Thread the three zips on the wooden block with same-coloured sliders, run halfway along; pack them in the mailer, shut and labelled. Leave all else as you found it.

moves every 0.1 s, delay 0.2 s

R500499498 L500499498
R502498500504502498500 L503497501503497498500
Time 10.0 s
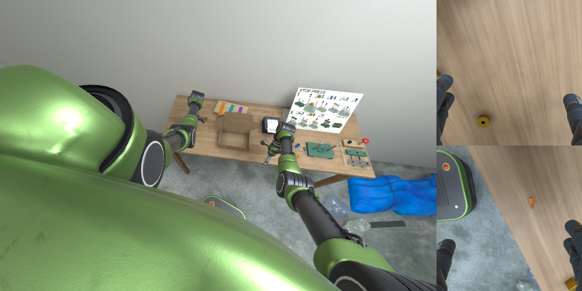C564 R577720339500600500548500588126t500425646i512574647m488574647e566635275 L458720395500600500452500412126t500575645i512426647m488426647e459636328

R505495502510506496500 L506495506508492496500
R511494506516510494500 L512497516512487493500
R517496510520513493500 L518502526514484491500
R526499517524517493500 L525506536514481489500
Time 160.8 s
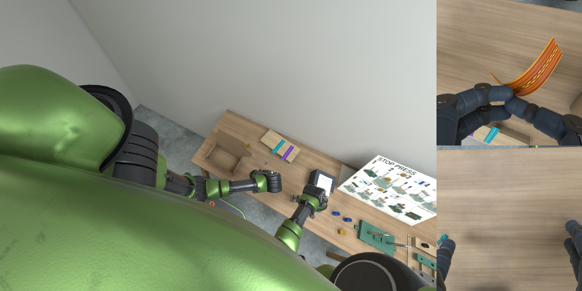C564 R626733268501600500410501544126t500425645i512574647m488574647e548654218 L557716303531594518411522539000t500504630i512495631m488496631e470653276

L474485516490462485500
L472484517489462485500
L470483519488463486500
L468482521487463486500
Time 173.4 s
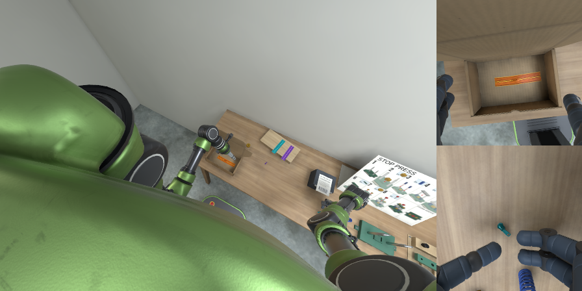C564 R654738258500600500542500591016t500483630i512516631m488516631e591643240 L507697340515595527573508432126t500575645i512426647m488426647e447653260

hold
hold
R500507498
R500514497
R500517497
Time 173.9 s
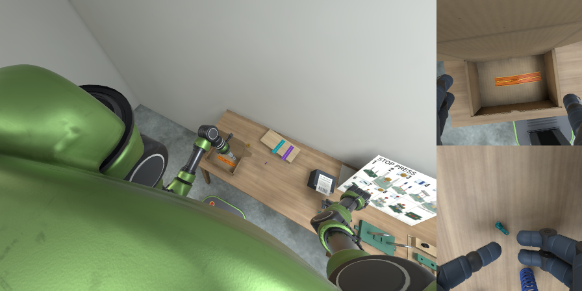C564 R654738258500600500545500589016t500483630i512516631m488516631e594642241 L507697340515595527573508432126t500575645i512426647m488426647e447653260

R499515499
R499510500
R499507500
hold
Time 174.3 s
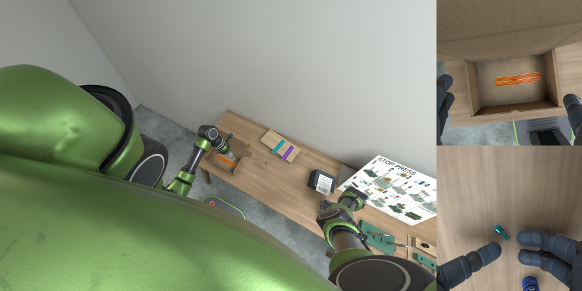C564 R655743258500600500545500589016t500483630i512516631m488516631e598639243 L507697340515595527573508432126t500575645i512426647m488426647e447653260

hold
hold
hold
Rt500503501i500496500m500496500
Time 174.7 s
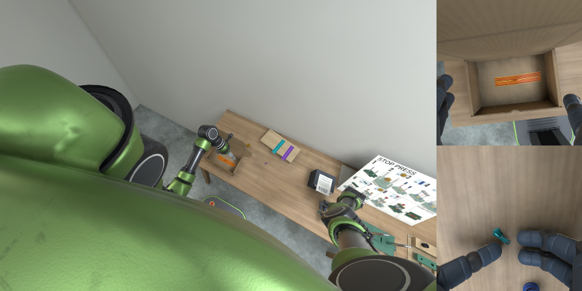C564 R655745258500600500545500589016t500483629i512516631m488516631e601637244 L507697340515595527573508432126t500575645i512426647m488426647e448653260

Rt500504501i500495500m500495500
Rt500504500i500495500m500495500
Rt500505500i500495500m500495500
Rt500505500i500495500m500495500
Ri500495500m500495500
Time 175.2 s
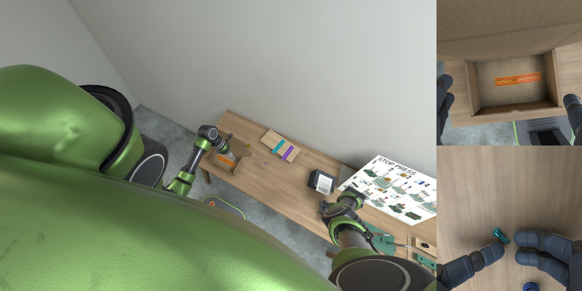C564 R655745258500600500545501589008t500487629i512512631m488512631e601636244 L507697340515595527573508432126t500575645i512426647m488426647e448653260

Rt500504501i500495500m500495500
Rt500502501i500498500m500498500
Rt500503498i500497498m500497498
Rt500506496i500495497m500495497
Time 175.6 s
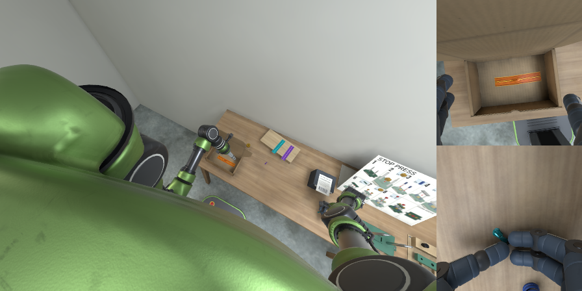C564 R655745258500600500545500589000t500492629i512507631m488507631e601636244 L507697340515595527573508432126t500575645i512426647m488426647e448653260

Rt500508494i500492495m500493495
hold
R499498499t500505497i500495497m500496498
R499495499t500502499i500497499m500499500
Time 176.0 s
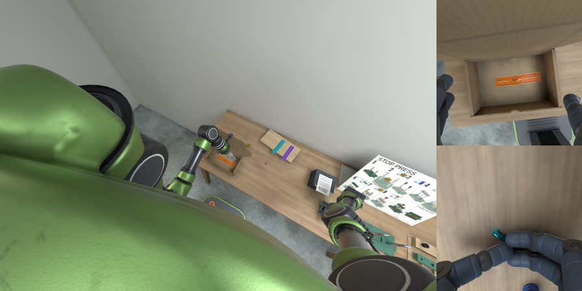C564 R655745258500600500545500589000t500495627i512505630m488503629e601636244 L507697340515595527573508432126t500575645i512426647m488426647e447653260

R499492499t500501501i500498500m500500501
R499489500
R498487500
R498484499t500502499i500498499
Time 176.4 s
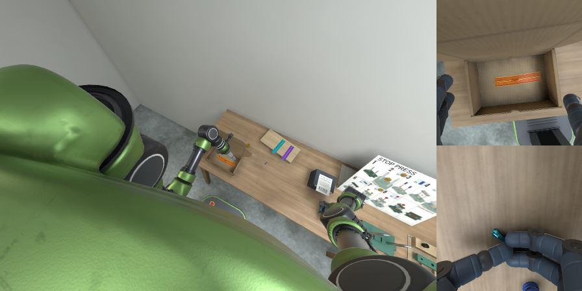C564 R655744258500600500545500589000t500495627i512505630m488503629e600637244 L507697340515595527573508432126t500575645i512426647m488426647e447653260

R499481499m500498499
R499478499i500497499
R499478500
R499484500
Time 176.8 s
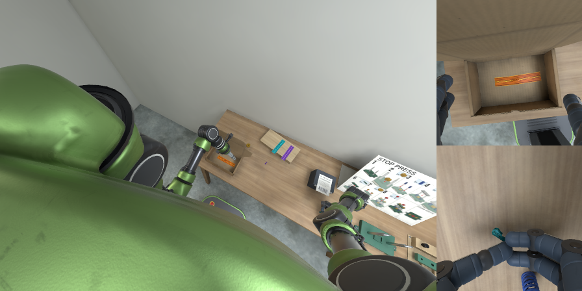C564 R655740258500600500545500589000t500495629i512505630m488504630e595641241 L507697340515595527573508432126t500575645i512426647m488426647e447653260

hold
hold
hold
R499499499
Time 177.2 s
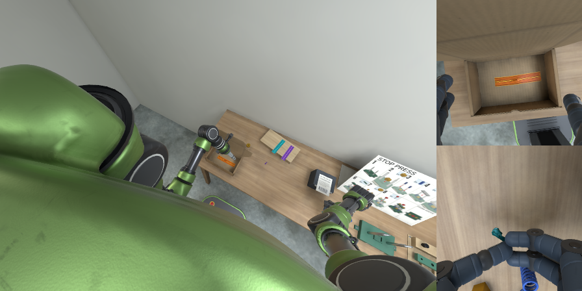C564 R655734258500600500545500589000t500495629i512505631m488503630e591643240 L507697340515595527573508432126t500575645i512426647m488426647e448653260

hold
hold
hold
hold
R499499500
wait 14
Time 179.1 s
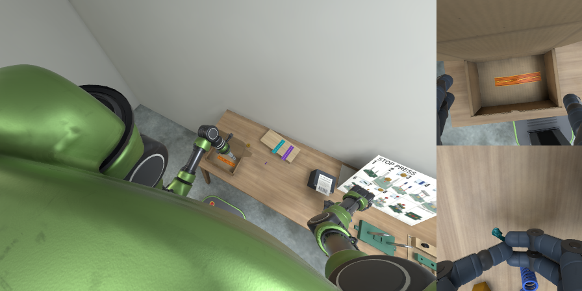C564 R655734258500600500545500589000t500495629i512505631m488503630e591643240 L507697340515595527573508432126t500575645i512426647m488426647e447653260

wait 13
R493497503503507497500
R486495506505515495500
R474495512507523493500
R465497517508527493500
R454500525509531494500
R448502532510534496500
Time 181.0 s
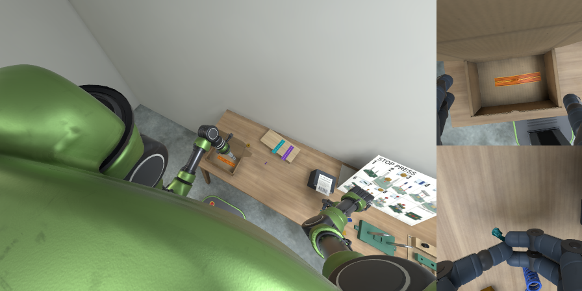C564 R651733260505600504557494582000t500495629i512505631m488503630e585646237 L507697340515595527573508432126t500575645i512426647m488426647e447653260

R446504539510537498500
R448505544510539500500
R452506549510540501500
R456506553510542503500
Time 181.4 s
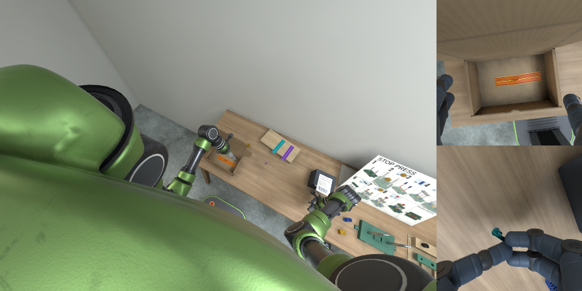C564 R636734270514598510582483554000t500495629i512505631m488503630e571652232 L507697340515595527573508432126t500575645i512426647m488426647e448653260

R461505557510543504500
R465503560510543506500
R468502562509543507500
R469501562509544508500
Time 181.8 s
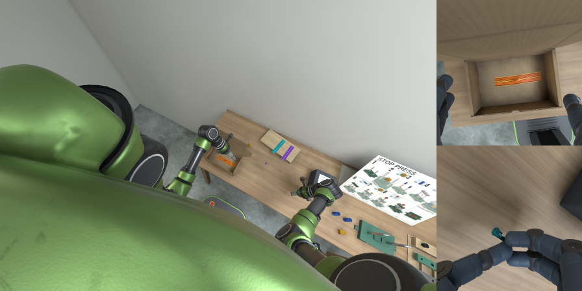C564 R621736287518597513598481508000t500495629i512505631m488503630e563653230 L507697340515595527573508432126t500575645i512426647m488426647e448653260

R469499563508544508500
R468499562507544509500
R467498562505543509500
R466497561504543509500
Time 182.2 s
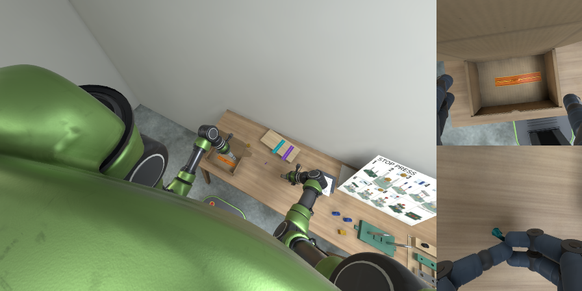C564 R611736308517598512590489458000t500495629i512505631m488503630e562653233 L507697340515595527573508432126t500575645i512426647m488426647e448653260

R464497559502542509500
R464498556501542509500
R467499549500538509500
R472500541499534508500
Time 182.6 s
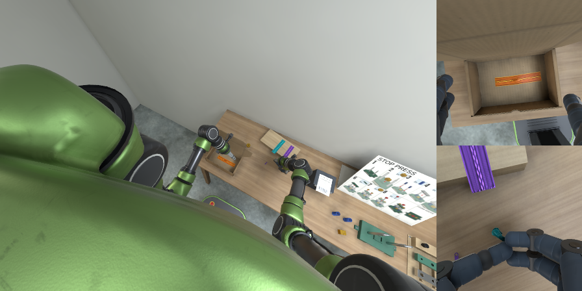C564 R601736326513599509564498424000t500495629i512504631m488503630e562652239 L507697340515595527573508432126t500575645i512426647m488426647e448653260

R480501532498528508500
R487502524497524508500
R493501515498516506500
hold
